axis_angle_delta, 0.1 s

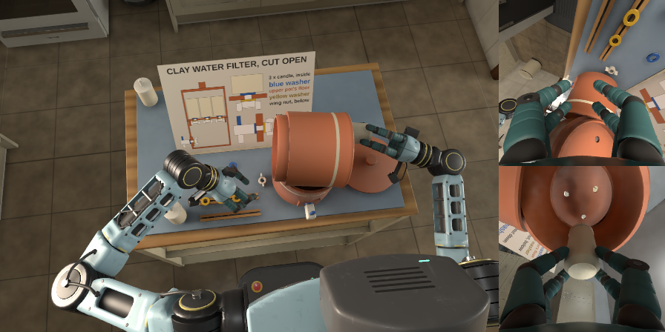R 453 -171 1091, 39 90 18, -50 5 86, 34, tips 19 -24 130, 19 25 131, -19 25 131, -19 -24 131. L 362 142 1002, -8 -55 -83, 91 29 -28, 31, tips 19 24 131, 19 -24 131, -19 -24 131, -19 24 131. Base. Camera 116 150 1941, 32 -3 -95, -11 -99 0

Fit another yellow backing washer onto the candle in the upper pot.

right position: -0.1 0.3 0.1; rotation: 0.96 0.18 0.19 0.3; gripper: 1.9; thumb: -0.1 1.5 -0.4; index: 0.1 -2.6 -1.0; middle: 0.1 -2.5 -1.0; ring: 0.1 2.4 -1.0
left position: 1.7 3.5 -7.1; rotation: 0.06 -0.56 -0.83 20.0; gripper: 3.1; thumb: 0.0 0.0 0.0; index: 0.0 0.0 0.0; middle: 0.0 0.0 0.0; ring: 0.0 0.0 0.0
base: 0.0 0.0 0.0
